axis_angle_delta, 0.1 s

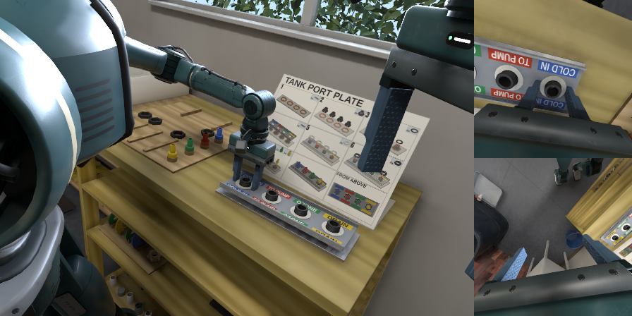R 383 -291 1226, 0 0 -100, 0 100 0, 110. L 429 243 899, 0 0 -100, -67 74 0, 49. Base. Camera 198 -449 1341, 24 85 -46, 97 -20 13

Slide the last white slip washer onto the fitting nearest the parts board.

left position: 0.0 0.0 0.0; gripper: 6.0
base: 0.0 0.0 0.0
